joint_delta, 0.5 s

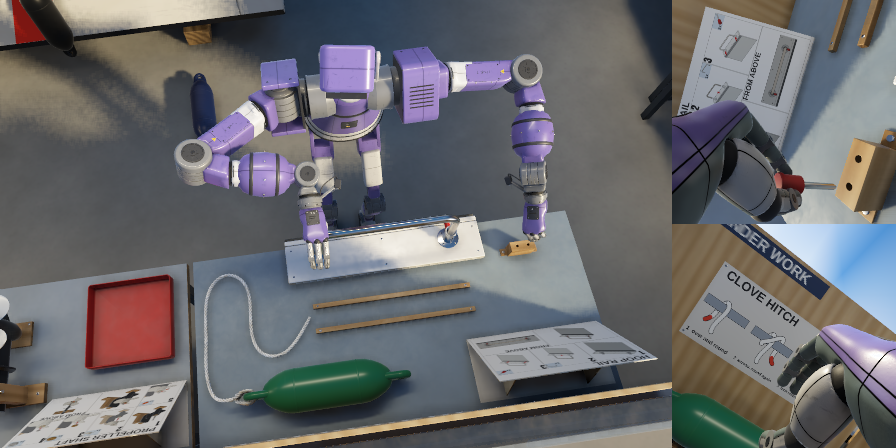R joints 132 55 -110 142 22 -82 99, 500 -136 360, 57 0 -82, 82 0 57, 48, tips 15 15 124, 21 78 125, 4 78 125, -13 79 121. L joints -37 84 38 101 58 -27 -10, 455 529 147, 22 45 -87, -90 43 -1, 5, tips 15 -32 124, 16 -60 126, 7 -44 63, -10 -42 56. Torso joints 464. Base. Camera 936 -122 1689, -37 2 -93, 14 99 -3

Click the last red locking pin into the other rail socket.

R500500500499500500500501t500500500i500500500r500500500 L546403485591382464677495t501489496i502511496m500500500r500500500 B500500500
